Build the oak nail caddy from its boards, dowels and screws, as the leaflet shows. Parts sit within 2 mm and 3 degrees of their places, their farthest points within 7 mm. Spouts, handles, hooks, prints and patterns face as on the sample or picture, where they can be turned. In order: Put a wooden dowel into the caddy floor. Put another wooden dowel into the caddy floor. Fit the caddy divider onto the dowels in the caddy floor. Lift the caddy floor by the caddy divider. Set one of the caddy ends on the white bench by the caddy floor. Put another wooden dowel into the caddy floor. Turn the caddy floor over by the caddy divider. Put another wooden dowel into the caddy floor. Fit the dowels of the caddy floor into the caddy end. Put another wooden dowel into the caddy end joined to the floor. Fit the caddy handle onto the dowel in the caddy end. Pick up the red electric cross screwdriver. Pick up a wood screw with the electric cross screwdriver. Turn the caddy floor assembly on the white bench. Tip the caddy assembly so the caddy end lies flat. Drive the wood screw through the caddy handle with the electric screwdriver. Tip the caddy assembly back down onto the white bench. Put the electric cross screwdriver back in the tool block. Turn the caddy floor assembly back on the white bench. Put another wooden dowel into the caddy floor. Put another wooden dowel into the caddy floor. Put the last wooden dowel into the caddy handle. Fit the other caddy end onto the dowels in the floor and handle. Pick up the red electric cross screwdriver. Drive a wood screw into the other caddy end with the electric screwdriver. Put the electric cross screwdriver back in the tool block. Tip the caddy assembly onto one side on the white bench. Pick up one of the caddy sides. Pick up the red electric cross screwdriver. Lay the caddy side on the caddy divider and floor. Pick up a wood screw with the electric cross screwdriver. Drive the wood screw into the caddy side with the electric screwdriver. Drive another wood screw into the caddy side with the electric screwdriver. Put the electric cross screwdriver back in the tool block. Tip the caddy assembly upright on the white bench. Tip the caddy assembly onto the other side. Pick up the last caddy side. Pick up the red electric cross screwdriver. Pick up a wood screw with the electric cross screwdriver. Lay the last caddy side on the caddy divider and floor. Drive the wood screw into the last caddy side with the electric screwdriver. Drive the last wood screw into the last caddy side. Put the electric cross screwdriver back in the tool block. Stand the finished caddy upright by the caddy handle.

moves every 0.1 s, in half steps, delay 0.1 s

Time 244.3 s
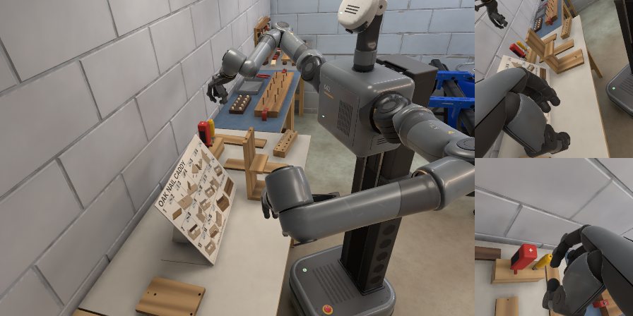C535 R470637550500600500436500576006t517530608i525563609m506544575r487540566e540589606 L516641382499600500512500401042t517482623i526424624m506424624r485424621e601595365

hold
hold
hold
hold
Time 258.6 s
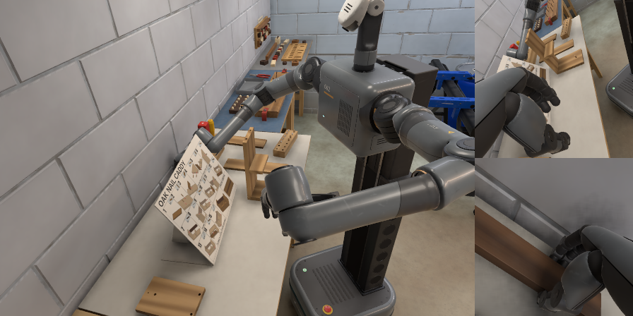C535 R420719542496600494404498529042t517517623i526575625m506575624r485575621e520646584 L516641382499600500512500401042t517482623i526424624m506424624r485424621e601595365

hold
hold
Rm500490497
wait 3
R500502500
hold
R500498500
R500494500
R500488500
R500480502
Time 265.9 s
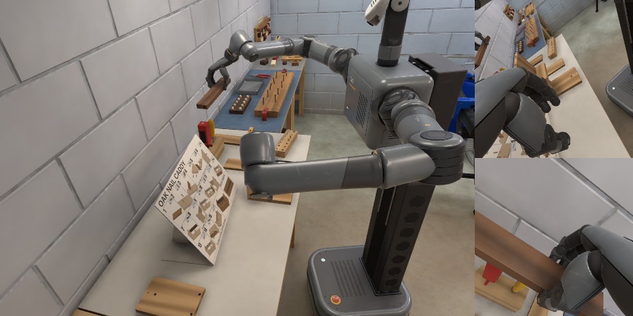C535 R468631581490599495405492530042t517516624i526575625m506575624r485575621e574608620 L511641412499600500486500401042t517482623i526424624m506424624r485424621e589595374

R477474461507474523500
R485478461508474525500
R496482459508474525500
R510486459506474525500
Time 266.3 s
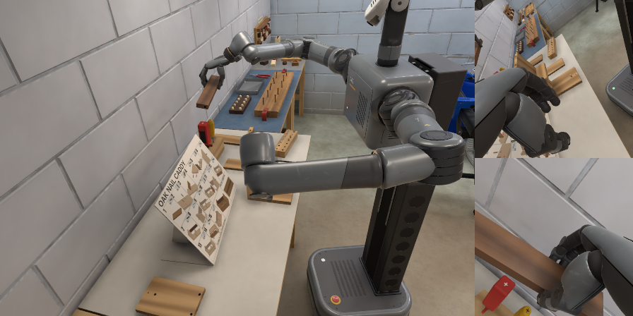C535 R462625573473596498404474509042t517516624i526575625m506575624r485575621e573610620 L511641412499600500486500401042t517482623i526424624m506424624r485424621e589595374

R523494459505474523500
R530498457507474523500
R534500454508474525500
R534502454507472523500e538492513
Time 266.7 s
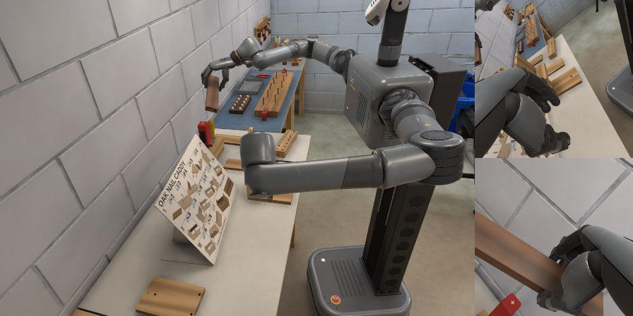C535 R466623563457590496411457489042t517516624i526575625m506575624r485575621e579610622 L511641412499600500486500401042t517482623i526424624m506424624r485424621e589595374

R534502456507472523500e535494510
R534502456507474523500e527508506
R534504454505474523500e523518505
R534504454505474523500e518526505
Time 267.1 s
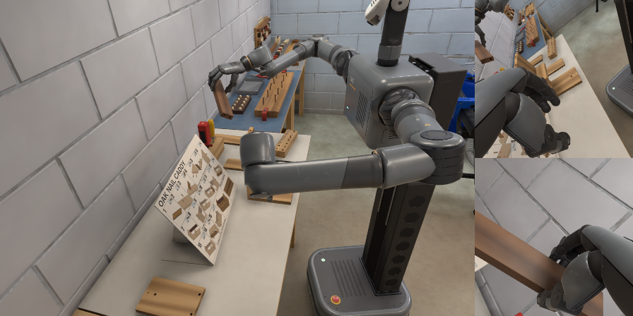C535 R473624552441580491427441466042t517516624i526575625m506575624r485575621e588611625 L511641412499600500486500401042t517482623i526424624m506424624r485424621e589595374

R532502456507474523500e518538503
R532502456507472523500
R532502456507472523500
R535504458507474523500
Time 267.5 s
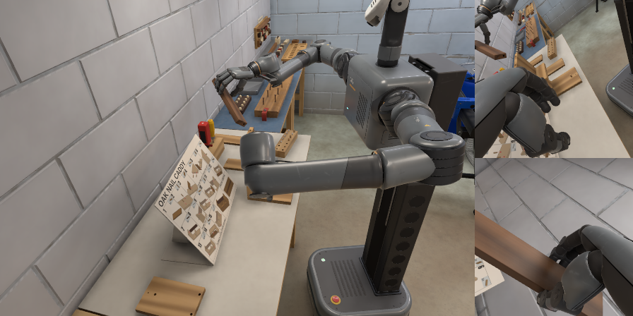C535 R480624541430569482447432449042t517516624i526575625m506575624r485575621e591620625 L511641412499600500486500401042t517482623i526424624m506424624r485424621e589596374

R533502458508474525500
R532504456507474523500
R530504457507474523500
R530502455507472523500
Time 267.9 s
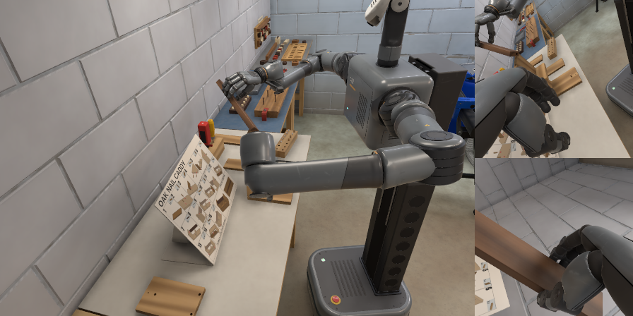C535 R487624532423557471471429436042t517516624i526575625m506575624r485575621e593631623 L511641412499600500486500401042t517482623i526424624m506424624r485424621e589596374

R530504457507472523500
R532502456507474523500
R533504458507474523500
R532508463507472523500
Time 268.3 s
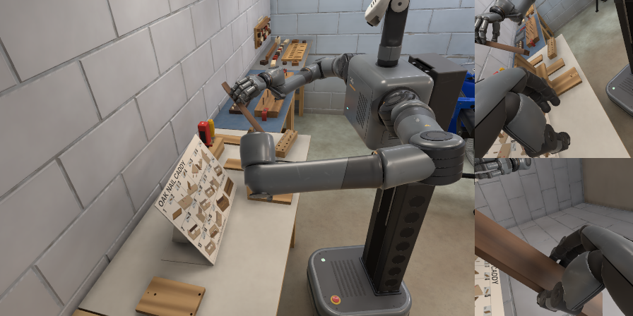C535 R494625522421545459498430429042t517516624i526575625m506575624r485575621e592638621 L511641412499600500486500401042t517482623i526424624m506424624r485424621e589596374

R532514467507472523500
R534522475507474523500
R538528480507474523500
R539534484507474523500
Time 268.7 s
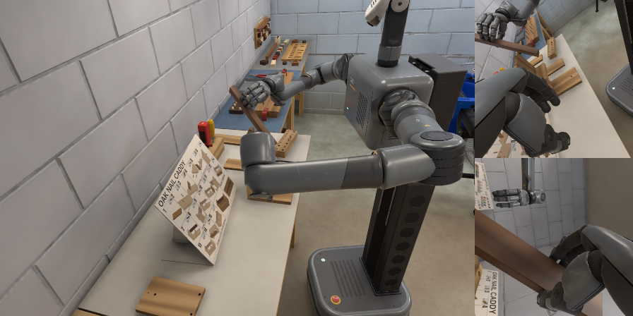C535 R502629514423533445525437427042t517516624i526575625m506575624r485575621e594644618 L511641412499600500486500401042t517482623i526424624m506424624r485424621e589596374

R538536486507474523500
R538536486509472522500
R538536486509472522500
R538536486509474522500
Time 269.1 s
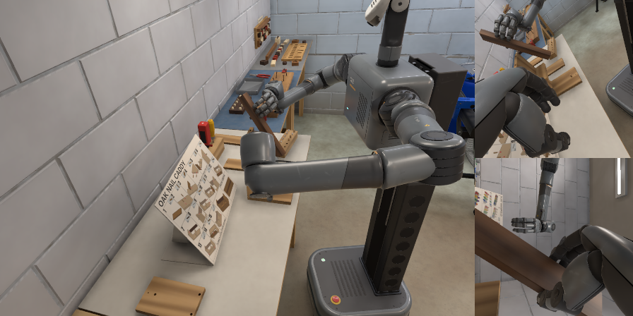C535 R510636511431524432550448431042t517516624i526575625m506575624r485575621e595647617 L511641412499600500486500401042t517482623i526424624m506424624r485424621e589596374

R538534486507474523500
R537534484507474523500
R537534484509474522500
R535534485509472522500
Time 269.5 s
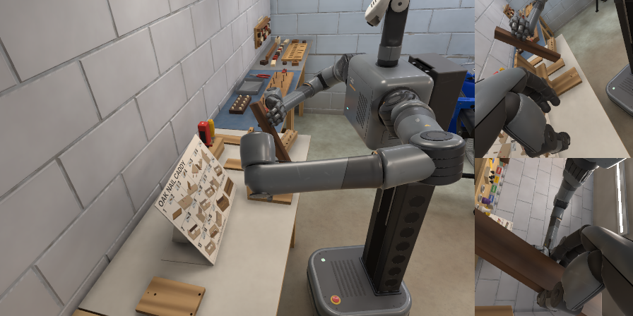C535 R519644507441517421571463440042t517516624i526575625m506575624r485575621e594648616 L511641412499600500486500401042t517482623i526424624m506424624r485424621e589596374

R536534487509472522500
R536534487507474523500
R537534484508474525500
R537534484510474524500
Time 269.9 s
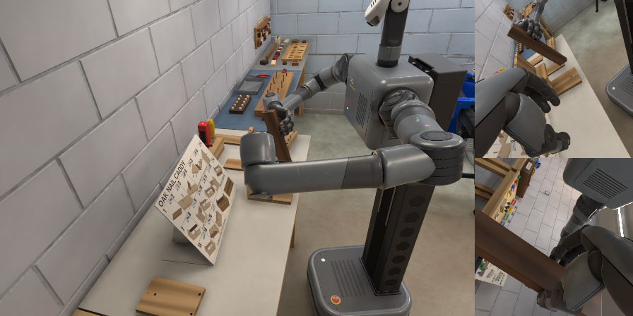C535 R526651504454513412585479452042t517516624i526575625m506575624r485575621e591649615 L511641412499600500486500401042t517482623i526424624m506424624r485424621e589596374

R535534485509474522500
R529536487508478518500
R524536488507482515500
R517536493506488511500
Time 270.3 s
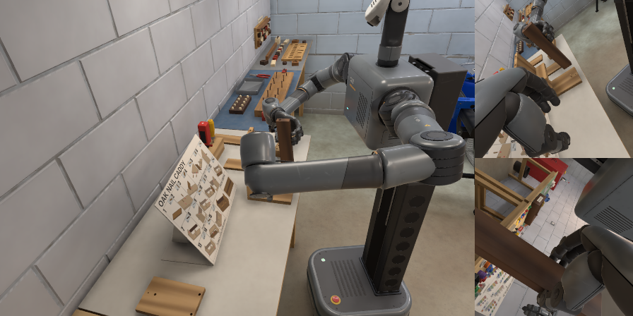C535 R534659501469512406595497468042t517516624i526575625m506575624r485575621e587649614 L511641412499600500486500401042t517482623i526424624m506424624r485424621e589596374

R510532497502492506500
R506524500501496502500
R502514499
R500506500t503534490r500496500
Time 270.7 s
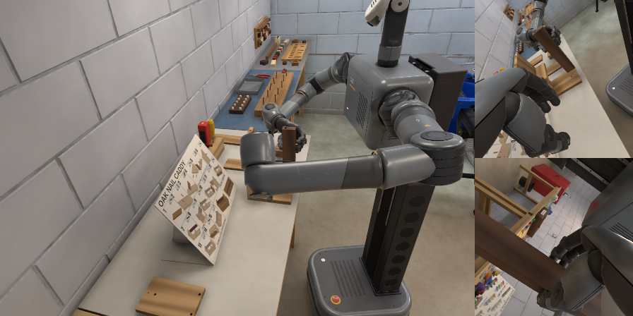C535 R537666500475512404597503475042t517516624i526575625m506575624r485575621e585651612 L511641412499600500486500401042t517482623i526424624m506424624r485424621e589596374

hold
hold
hold
Lt500501501i500499501m500501500
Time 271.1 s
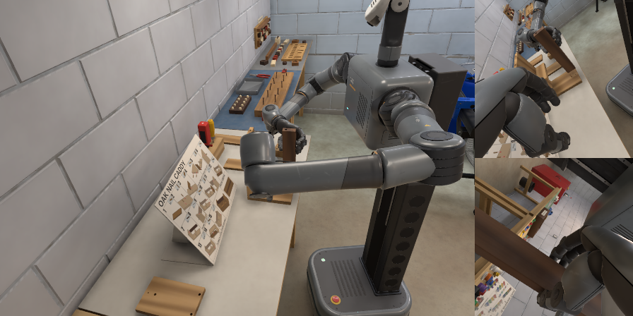C535 R537667499474513404597502475042t517517624i526575625m506575624r485575621e585651612 L511641412499600500486500401042t517482623i526424624m506424624r485424621e589596374

Lt500507502i501492502m500509497r500506498
Lt500518501i502481501m500524480r502522487
Lt500525499i502475499m500531460r502533468
Lt500523497i502480497m500522461r502529454
Lm500508472r500513462
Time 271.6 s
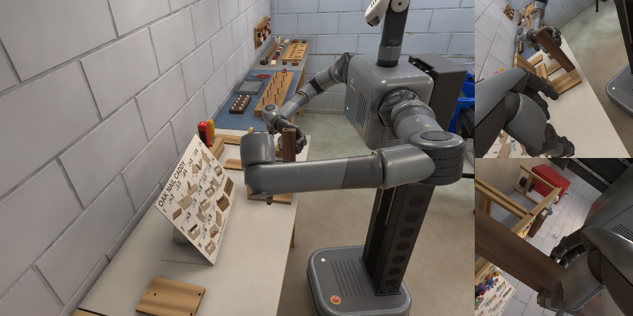C535 R536667500474513404597502474042t517517624i526575625m506575624r485575621e585651612 L511641412499600500486500401060t517503624i528401626m506453595r487453599e589596374

Lm500502490r500503478
Lm500500495r500500492
Lm500500497r500500496
Lr500500498
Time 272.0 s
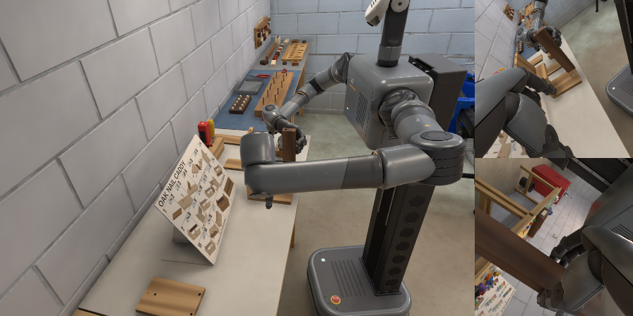C535 R536667500474513404597502474042t517517624i526575625m506575624r485575621e585651612 L511641412499600500486500401068t517512622i529399625m506457578r487460569e589596374

hold
hold
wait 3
L503498510500502500500t500489502i500502500
R500498500 L507498521500504500500t500484501i499508500
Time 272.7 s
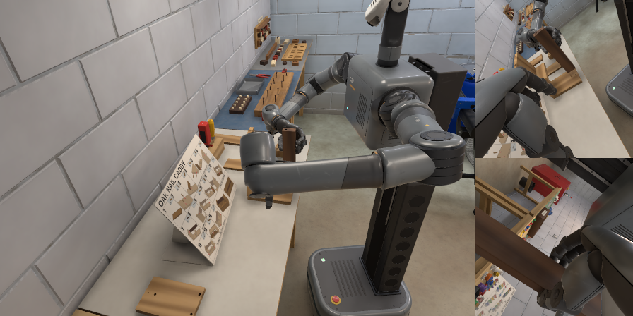C535 R536667500474513404597502474042t517517624i526575625m506575624r485575621e585651612 L511641413499600500486500401068t517512622i529399625m506456575r487460567e589596374

R498498501498500501500 L511496541500508500500t500483497i499509500
L514494558500512500500t500488492i499507499
R496498501498500501500 L519492574500516500500t500488485i499507493
R496498501496502501500 L522492583500518500500t500489487i499509488
